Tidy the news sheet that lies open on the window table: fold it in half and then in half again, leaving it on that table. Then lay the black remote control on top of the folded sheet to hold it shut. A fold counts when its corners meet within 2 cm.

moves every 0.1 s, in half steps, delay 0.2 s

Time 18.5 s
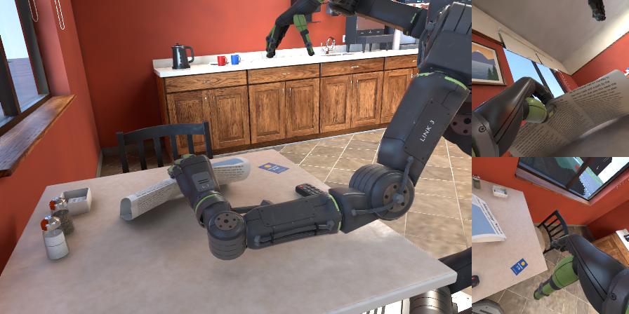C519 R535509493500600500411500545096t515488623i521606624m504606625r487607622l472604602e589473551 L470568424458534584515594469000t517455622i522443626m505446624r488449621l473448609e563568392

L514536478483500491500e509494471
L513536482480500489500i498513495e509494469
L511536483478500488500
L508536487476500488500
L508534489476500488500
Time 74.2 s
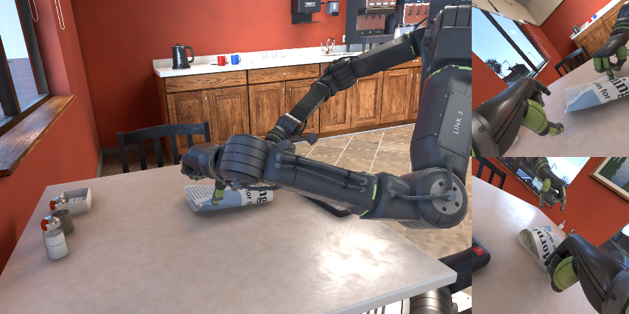C519 R504593460467588466437453438000t521545580i517548624m506544575r490540566l478539560e584532541 L480568413474585546542553426047t515496624i515411626m506456574r490460566l479461560e571562371

L503496505498494498500t500502500i500497500
Ri500499499 L508492513495482491500
Ri500498499 L511490520494472485500t500504500i500496500
L513488522494468485500
R504504503i501496498 L513490522494468485500t500504500i500496500
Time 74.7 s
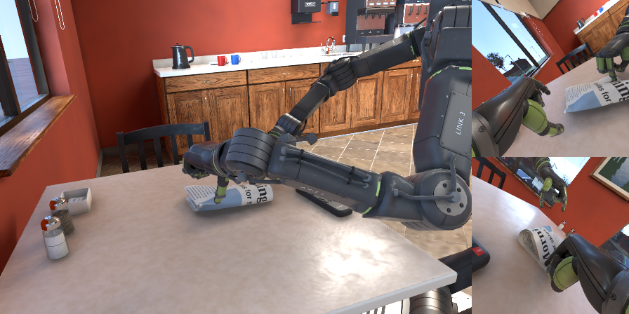C519 R504593460467588466438453438000t521545580i517548624m506544575r490540566l478539560e584532541 L481568415474587542551549429050t515498624i515409626m506456574r490460566l479461560e572562370

Ri501494498 L513490522494468485500
R504506503i501493497 L511488522494468485500t500504500i500496500
Ri501493497 L511488522494470485500
Ri501492497 L513488522492470485500t500504500i500496500
Ri501493497 L513490522493468483500
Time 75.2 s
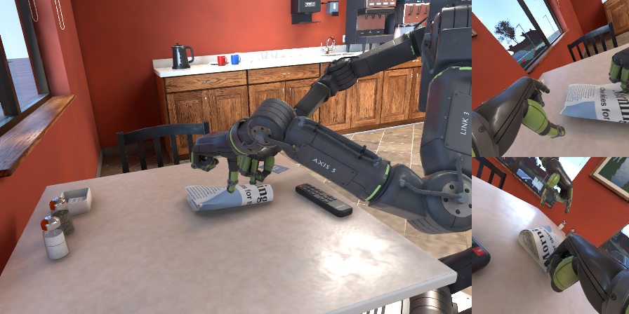C519 R504592460467588466438452438000t521545580i518546623m506544575r490540566l478539560e584532541 L484566420476593530576537446058t515503624i515403626m506456574r490460566l479461560e576563369

Ri501492496 L511490522495468483500t500504500i500496499
L511490522494468485500
Ri501494497 L511490522494468485500t500504499i500497499
L510494524492468485500
L512498524496468485500i500498499
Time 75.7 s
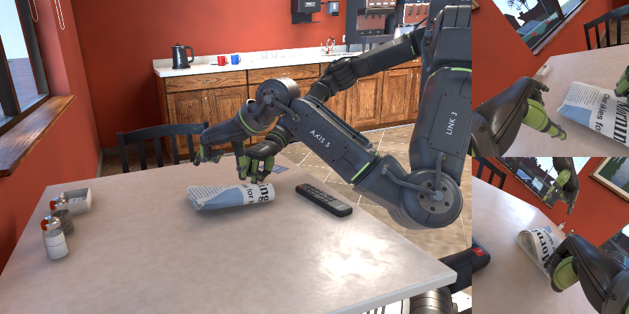C519 R504592460467588466438452438000t521545580i518541621m506544575r490540566l478539560e584532541 L487564425484597517594520472067t515509624i515398625m506456574r490460566l479461560e569564375

Ri501495497 L514506526502468488500
R504506503 L514514526504468490500
L514518526504466490500i500499500
Ri501495498 L516518529506466491500t500501500i500499500
L515518531505466491500
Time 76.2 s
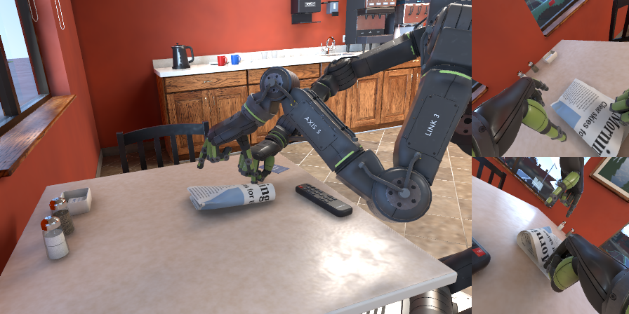C519 R504592460467588466438453438000t521545580i519540620m506544575r490540566l478539560e584532541 L490566432491599514600509502070t514511623i515395624m506456574r490460566l479461560e565567385

R503506505 L516520529504466490500
L516520529504466490500i500499500
L513514522503474492500
Ri501497498 L506504511502488498500
L504498503
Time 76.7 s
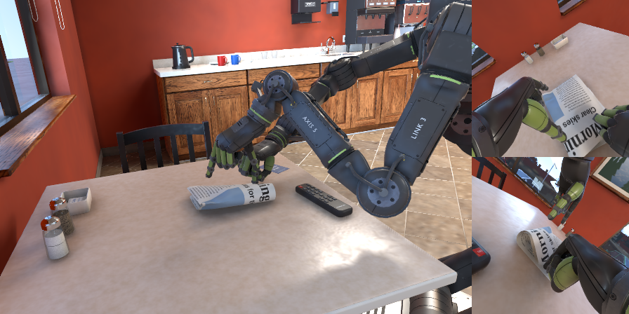C519 R504592460467588466438452438000t521544580i519539621m506544575r490540566l478539560e584532541 L494572439494598516595501530071t514512623i515394624m506456574r490460566l479461560e565570396

Ri500498499 L502498500500500500500
Ri500495498
Ri499499499
Ri500497499
Ri501497498
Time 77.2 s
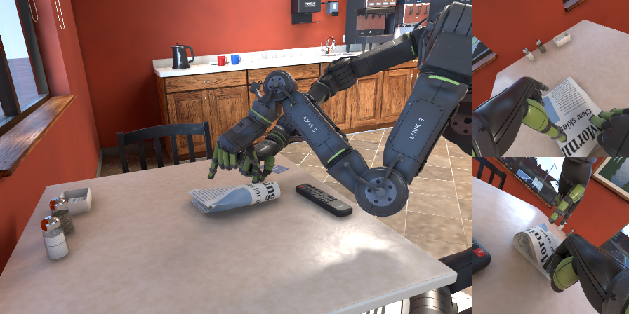C519 R504592460467588466438453438000t521544580i519538620m506544575r490540566l478539560e584532541 L494572439494598517594500533071t514512623i515395624m506456574r490460566l479461560e565571398

Ri500498499 L500500500
Ri500497498 L500500498
Ri500501500
Ri499501501
Ri499502501
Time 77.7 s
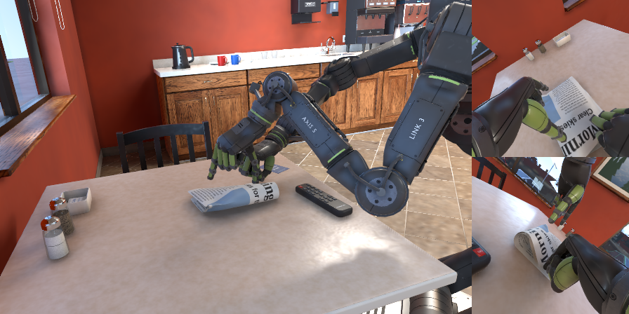C519 R504592460467588466437453438000t521544580i519538620m506544575r490540566l478539560e584532541 L494572439494598517594500533071t514512623i515395624m506456574r490460566l479461560e565571398

Ri499502501
Ri499501500
R502504502t500501500i499501500
Ri499502500
Ri498502500
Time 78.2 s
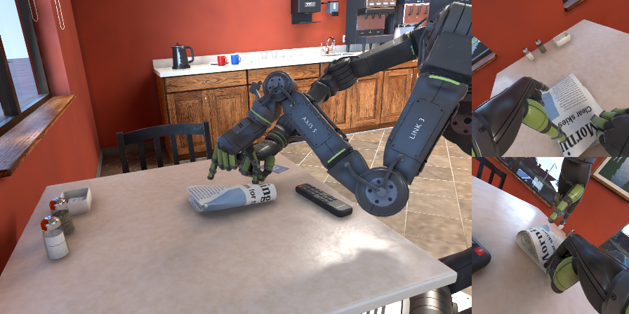C519 R504592460467588466437453438000t521543581i518543623m506544575r490540566l478539560e584532541 L494572439494598517594500533071t514512623i515395624m506456574r490460566l479461560e565571398

Ri498503500 L504500501
Ri498503501 L510514500
Ri498504501 L515528496
L517534495
Ri499501500 L515532496
L510530498
R502506502i498502500 L507528497
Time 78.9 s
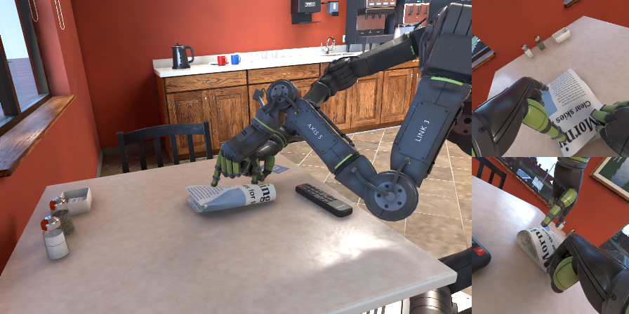C519 R504592460467588466437453438000t521544580i518545623m506544575r490540566l478539560e584532541 L496578438494598517594500533071t514512623i515395624m506456574r490460566l479461560e569573396

L505522495
L503516494
R502504502i498503501 L503516494
Ri498504501 L503516496
R502506502 L505516497
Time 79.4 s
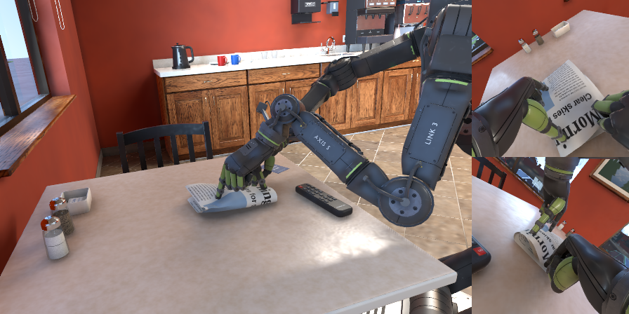C519 R504592460467588466437453438000t521543580i518545623m506544575r490540566l478539560e584532541 L497585437494598517594500533071t514512623i515395624m506456574r490460566l479461560e575575394

Ri497505501 L505514497
R502504502 L505512497t501501500
L505510497
Ri497506501 L505506495
L505504493
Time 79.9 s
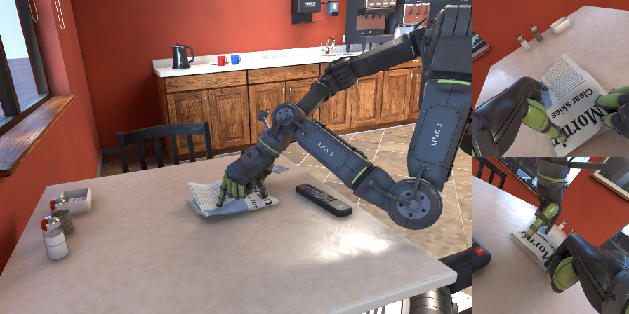C519 R504592460467588466437453438000t521544580i518546624m506544575r490540566l478539560e584532541 L498589436494598517594500533071t515512623i515395624m506456574r490460566l479461560e578575392

Ri497506502 L505502491
Ri497507502 L505502491
L506500489i501498499
R502504502i497503501 L506502489t499499500
Ri498500500 L505504493
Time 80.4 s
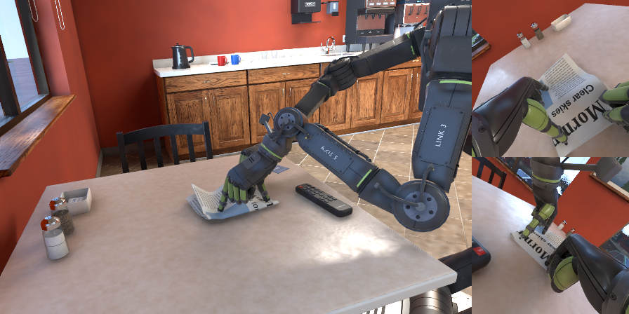C519 R504593460467588466437453438000t521544580i517550625m506544575r490540566l478539560e584532541 L499591434494598517594500533072t516513623i515395624m506456574r490460566l479461560e580575391

Ri498498499 L503504496i500497499
R502504502i499497499 L502502500
Ri499497499 L502502500498500500500t498499500i500496498
R502506502i499497499 L502500500i499497499
Ri499496499 Lt497499500
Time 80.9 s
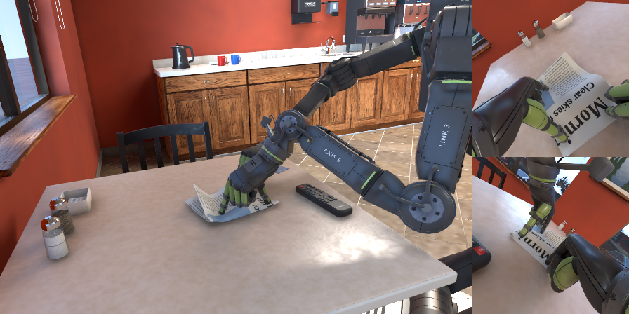C519 R504593460467588466437453438000t521544580i516552626m506544575r490540566l478539560e584532541 L499592432494598517594500533072t516513623i516395624m506456574r490460566l479461560e581575389

Ri499495498
Ri500495498
Ri500494498
Ri500493498 L502500500
L502502500t496500499i500499500
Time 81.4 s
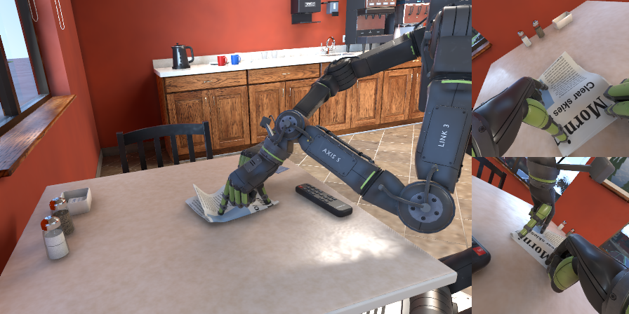C519 R504593460467588466438452438000t521544580i517552626m506544575r490540566l478539560e584532541 L499592432494599516594500533072t516512623i515393623m506456574r490460566l479461560e581575389

Ri500493497 Lt496501499i499500500
Ri500493498 L502502500t496503498i500501500
hold
Lt496502498
Ri500494498 Lt496501499
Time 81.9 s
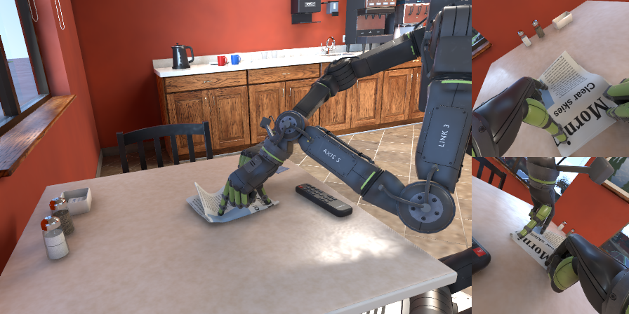C519 R504593460467588466438452438000t521544580i517548625m506544575r490540566l478539560e584532541 L499592432494598516594500533074t516514622i515393623m506456574r490460566l479461560e581575390

hold
Li500501501
Lt497501500
hold
Lt497501499
Lt497500499i500501500
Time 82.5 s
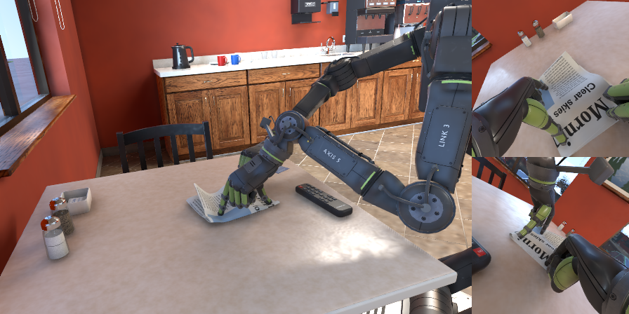C519 R504593460467588466438452438000t521544580i517548625m506544575r490540566l478539560e584532541 L499592432494598516594500533075t515515621i515394623m506456574r490460566l479461560e581575390

Ri501494498 L504498501
L504492501
Ri501494498 L502484500
L500480500i500501500
L502476502t502498502
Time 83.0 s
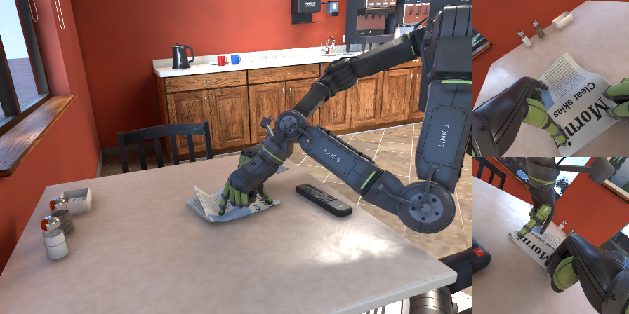C519 R504592460467588466438452438000t521544580i517548624m506544575r490540566l478539560e584532541 L499592432494599516594500533075t513515620i515394623m506456574r490460566l479461560e581575390

L502472502t503497503i500499500
Ri500495498 L500470500
R503506505 L500470498
L497472493500496500500
L494476487498488498500
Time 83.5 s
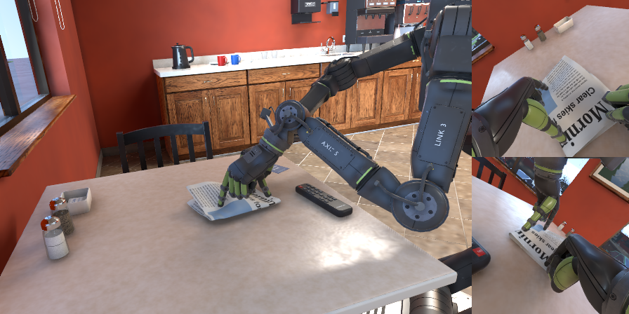C519 R504592460467588466438452438000t521544580i517547624m506544575r490540566l478539560e584532541 L499585432494599516594500533072t514512623i515394623m506456574r490460566l479461560e577574390

Ri500496499 L491480480496482497500
L489482478496480499500
Ri500497499 L491488480496484499500
L496492489498490500500
hold
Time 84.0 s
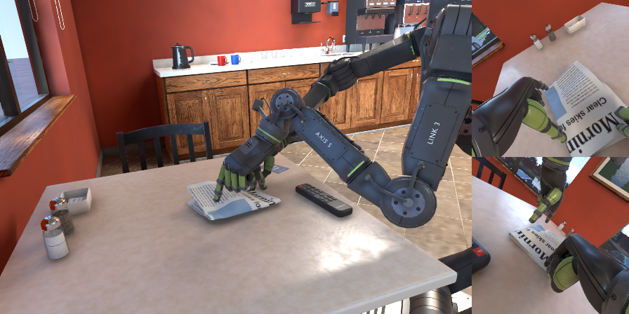C519 R504592460467588466438452438000t521544580i517547624m506544575r490540566l478539560e584532541 L497580428494599514590500544072t515512623i515394623m506456574r490460566l479461560e573573392

Ri500497499
hold
Ri500498499
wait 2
Ri499499500
Ri500498499
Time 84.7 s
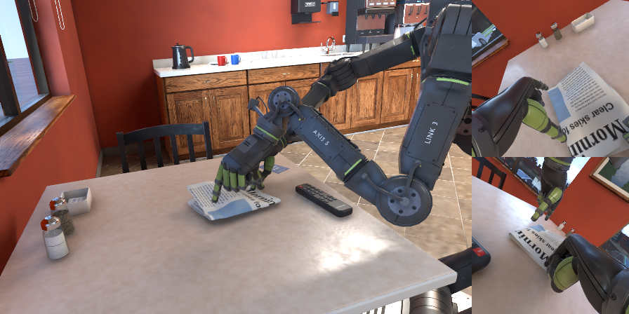C519 R504592460467588466438452438000t521544580i517546624m506544575r490540566l478539560e584532541 L496580426493599513588500547072t515512623i515394623m506456574r490460566l479461560e572573393

Ri499499500
hold
Ri499499500
hold
hold
hold
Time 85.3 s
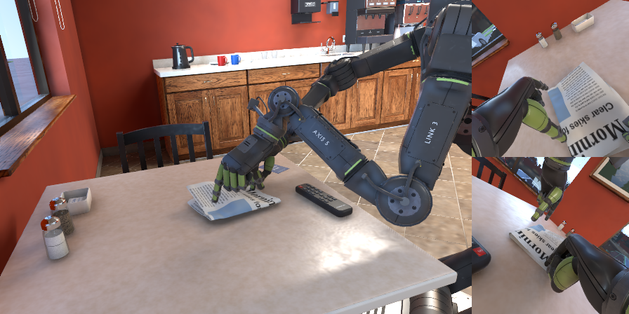C519 R504592460467588466438452438000t521544580i517547624m506544575r490540566l478539560e584532541 L496580426493599513588500547072t515512623i515394623m506456574r490460566l479461560e572573393

hold
hold
hold
Ri499500500
hold
hold
Ri499500500
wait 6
Ri499501500
hold
hold
hold
Ri499502501
hold
hold
hold
L502510502
